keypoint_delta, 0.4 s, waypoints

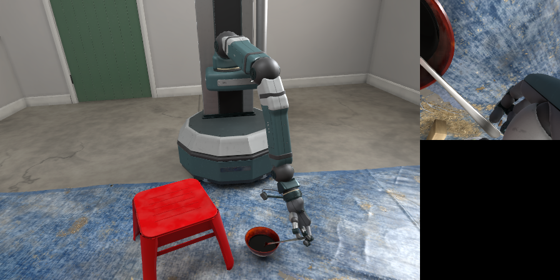R 248 667 622, -14 21 -97, 60 80 9, 13, tips 18 27 107, 18 67 108, 6 44 72. Camera 761, -3 43 90, 100 7 0

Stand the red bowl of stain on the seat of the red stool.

R510485519500511502497502502t500500500i500500500m500501501
